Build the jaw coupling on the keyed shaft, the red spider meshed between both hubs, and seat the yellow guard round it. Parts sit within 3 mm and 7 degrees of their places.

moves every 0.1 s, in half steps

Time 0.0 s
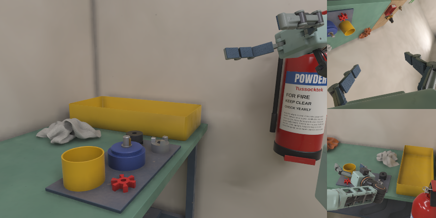C513 R539494363408506462534467412138e641454318

R500500500500500500460
R498502502504500500460
R496504506510500500460
R490512514526498501460
R483522524546496501461
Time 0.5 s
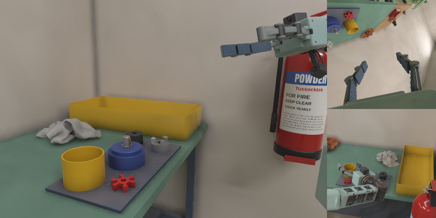C513 R537496365408512462535480409091e641455319

R477530531562492502500
R473534535570490502500
R471536537574486502500
R471536537576482500500
R471536537574480500500
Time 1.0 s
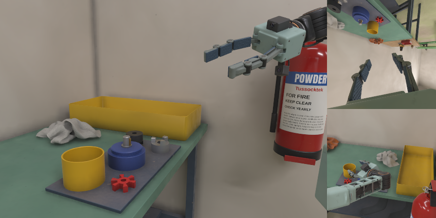C513 R529505375413535466547541422073e639460327

R471538539572476500500e489518536
R471538539570472498500e485518540
R469540537570470498500
R469542537568466496500e473498539
R469542537566464496500e463480539
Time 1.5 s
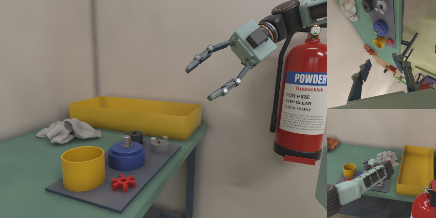C513 R521516385423557472563575479073e634463338

R469542537566460494500
R471542535562458494500
R471542537560456492500
R469542539558452492500
R469542537556448490500
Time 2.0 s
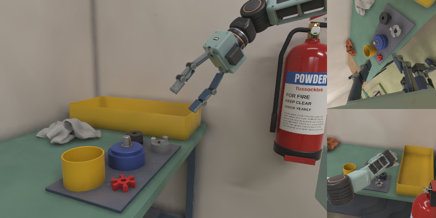C513 R512528395437575479560564548073e623462351

R469542537554448489500
R469544537552446487500
R469542535548446485500
R469542535546442485500
R469544537544438483500
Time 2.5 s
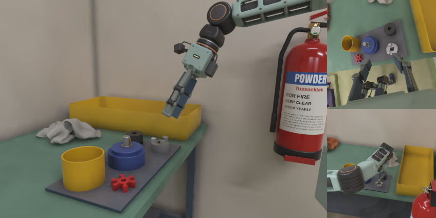C513 R504540405456589489525524594073e609463362

R469542535538442483500e431494534
R471538531532446483500e429486528
R479528523524458487500
R490514514514476492500
R496506506508490496500
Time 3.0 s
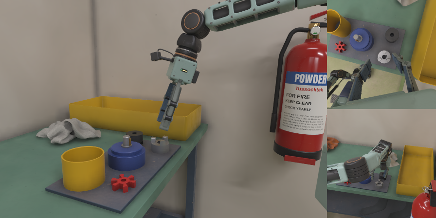C513 R498548411470595496488501599073e594463369

hold
R498500500500500500500
hold
R500500500
R500504500
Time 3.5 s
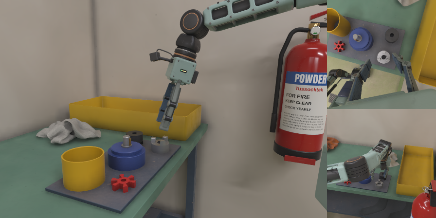C513 R498548411470595496488500599073e593463370

R500510500
R498526502
R496546502
R496562504e484510510
R496566506e482510510
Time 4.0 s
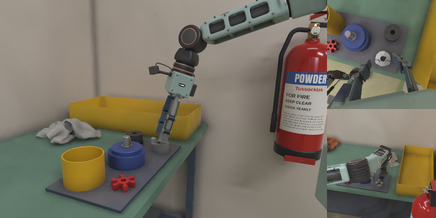C513 R497559412470595496488500599073e591466371

R498550506e490516508
R498530502e498514504
R500514502e500506502
hold
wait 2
R500500500500500500468
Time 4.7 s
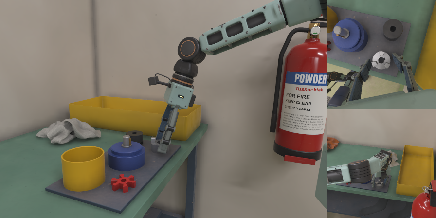C513 R497565413470595496488500599073e589469373

R500502500
hold
R500500500
R500494500
R498486498500504500500
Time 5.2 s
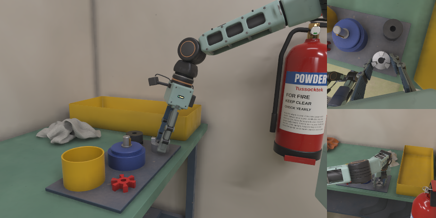C513 R497565413470595496488500599054e590469373

R492466494500518502500
R488448486500536502500
R483432480500556500500
R477430473498570500500
R473434471498576500500
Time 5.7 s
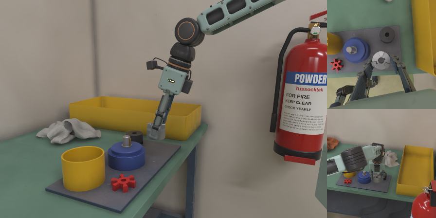C513 R493552409471595508528500596053e586451366

R471436471498580500500
R471440471498580500500
R471446471500580500500
R471460471500580500500
R471474471500582500500
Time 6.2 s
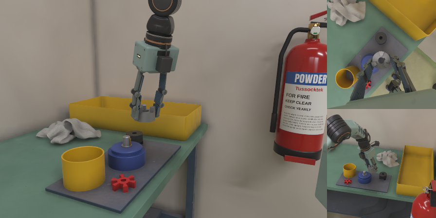C513 R485538401484596525586501551053e566427352

R471492473498580500500e423486478
R469504473500580502500e436512504
R471512473500582502500e443532522
R471512475500578502500e445538527
R473512475500574502500e447542527
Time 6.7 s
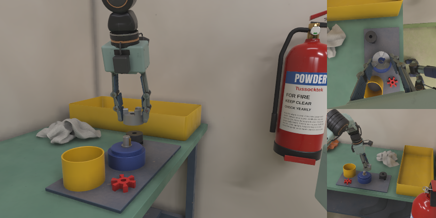C513 R477540393506596528597500478053e548431353

R477510479500566500500e453538523
R484506486500546500500e468526513
R492502494502524502500
R498498498502510502500
R500496498
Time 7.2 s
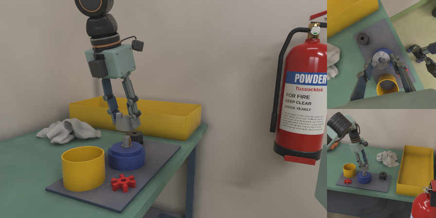C513 R474542390516596524583500444053e540437356

hold
hold
R500514498500500498500
R500530496e492524516
R498532496500500498500e497528522
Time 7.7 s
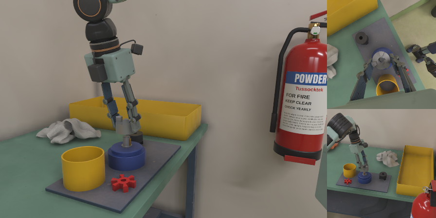C513 R473545390517596524583499444053e539439357

R500522498e502524518
R500518500
R500520500
R500526498
R500534500
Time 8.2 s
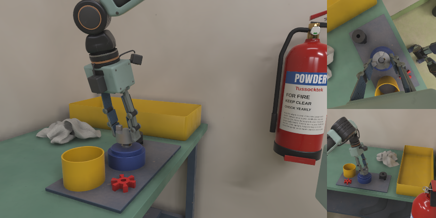C513 R473551389517596524583499444053e539443360

R500534500
R500530500
R500526498
hold
R500522500
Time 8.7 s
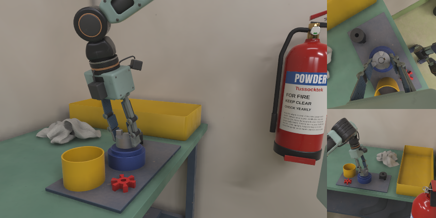C513 R473553389517595525583500444054e538445361

R500516500
R500510500
R500506500
R500504500
hold
hold
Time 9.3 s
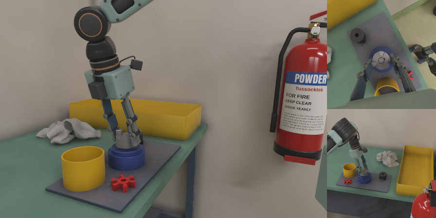C513 R473553389517595525583500444053e538445361

R500506500498500500518
R500502500
R500492500
R502476498
R502456500
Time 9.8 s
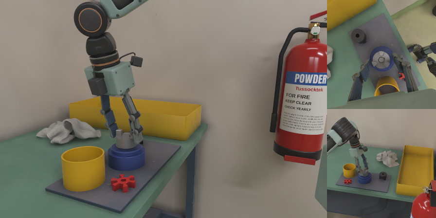C513 R474550389517596524583499444072e539444360

R500440498498496500500
R500448488496482500500
R503470478494466500500
R503490464492448502500
R503496456490434502500
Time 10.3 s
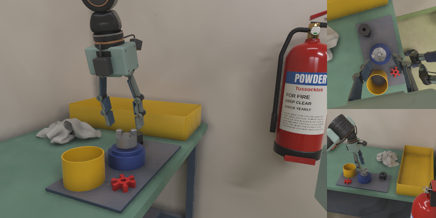C513 R474541383508597523596498473072e546437358

R505498450492426502500
R503500450494424502500
R505500448496424504500
R505502450498426504500
R505504448502424504500
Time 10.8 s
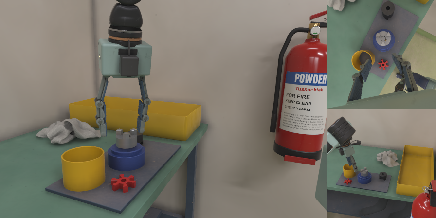C513 R475541370489597520590501543072e561434358

R501510450504428504500
R503530460504442504500
R503552470504456504500e511526522
R500566484502476502500e493532526
R500568492e479532525
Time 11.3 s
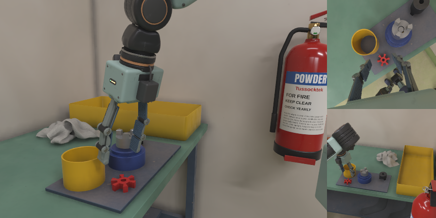C513 R476553361479596517566501575072e566439361

R500550498
R500526500500500500500
R502510500
hold
R500500500
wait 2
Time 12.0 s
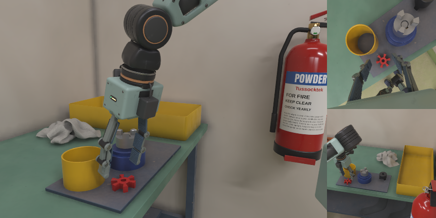C513 R476558361479596517566501575072e563442364

R500504500
R500512500
R502526500502500500500
R502536502
R502532500502502502500
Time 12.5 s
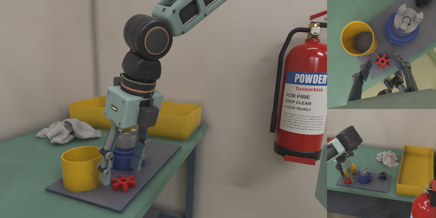C513 R476563361479596518566501575072e561445366

R500520500
R500508500
hold
hold
hold
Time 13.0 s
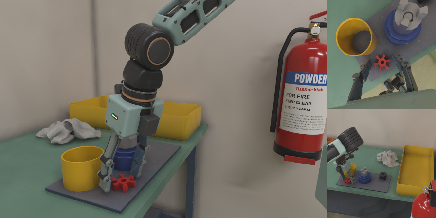C513 R476566362478596518566501575072e560446367

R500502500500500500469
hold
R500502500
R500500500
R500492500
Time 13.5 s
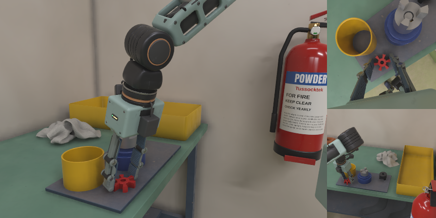C513 R476566361478596518566501575053e560446367

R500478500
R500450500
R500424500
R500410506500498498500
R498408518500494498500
